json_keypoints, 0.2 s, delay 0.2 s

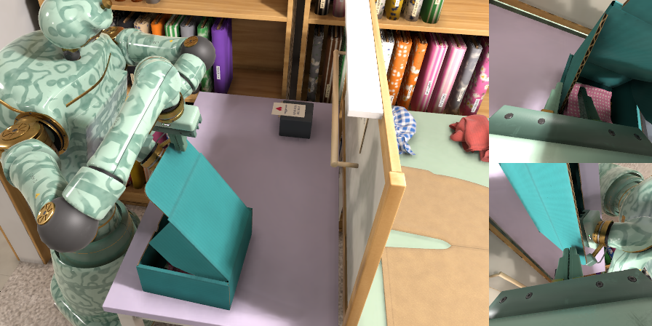R 410 -161 342, 3 30 -95, -100 9 0, 0. L 424 -120 164, 75 -2 -66, 4 -100 8, 30. Base. Camera 671 -868 944, -12 74 -66, 99 17 0
{"right": {"points": [406.3, -197.1, 456.3, 420.1, -162.2, 341.9, 399.8, -160.4, 341.8]}, "left": {"points": [334.3, -117.4, 243.6, 424.9, -145.0, 165.8, 423.0, -95.1, 162.0]}, "base": [0.0, 0.0, 0.000]}

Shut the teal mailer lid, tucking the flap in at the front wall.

{"right": {"points": [406.3, -196.8, 455.7, 422.4, -162.0, 341.3, 397.2, -159.8, 341.2]}, "left": {"points": [335.5, -112.5, 247.5, 422.1, -148.5, 165.8, 421.6, -83.3, 162.7]}}
